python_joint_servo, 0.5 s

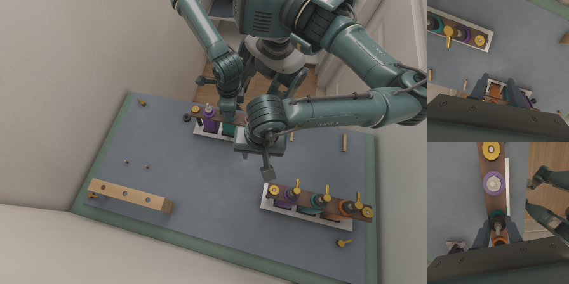R joints 116 -19 -112 73 -56 71 128, 370 174 167, 0 0 -100, -72 -69 0, 32. L joints 116 66 -103 99 102 -99 -105, 439 359 244, 0 0 -100, 66 -75 0, 41. Torso joints 428. Base. Camera 608 463 783, -19 -36 -91, -77 64 -9
right.servo_j([2.023, -0.339, -1.947, 1.271, -0.977, 1.238, 2.232])
right.gripper.move(0.032)
left.servo_j([2.028, 1.152, -1.804, 1.736, 1.782, -1.727, -1.839])
left.gripper.move(0.041)
torso.move(0.428)
base.move(0.000, 0.000, 0.000)

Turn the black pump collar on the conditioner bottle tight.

right.servo_j([1.996, -0.329, -1.919, 1.270, -1.017, 1.261, 2.011])
right.gripper.move(0.047)
